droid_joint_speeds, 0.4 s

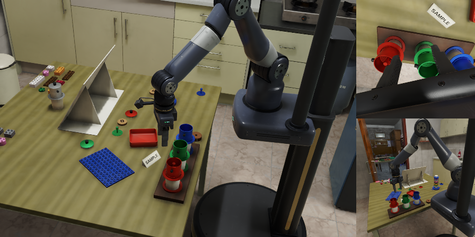R joints -39 45 83 0 52 19, 435 305 962, 0 0 -100, 34 -94 0, 56. Torso joints 586. Base. Camera 309 1411 1813, 6 -82 -57, -99 -10 5

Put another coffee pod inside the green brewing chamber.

[0.49, 0.01, -0.04, 0.01, 0.01, -0.56, 0.49, 0.000, 0.000, 0.000, 0.000]
